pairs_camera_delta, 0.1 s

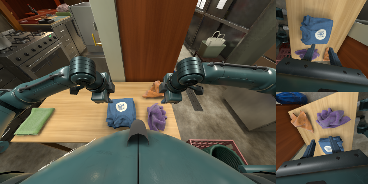R 122 21 446, -9 37 93, -3 93 -37, 45. L -130 19 444, 9 36 93, -3 -93 36, 45. Base. Head 0 49. Camera 1409, 0 -66 -75

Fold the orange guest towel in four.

R: position x=+16 y=-9 z=+10 rotation rx=+0.8 ry=-3.7 rz=-2.3 | L: position x=+0 y=+0 z=+0 | base forward=+0 left=+0 turn_left=+0.0 | head pan=+0.1 tilt=+0.0
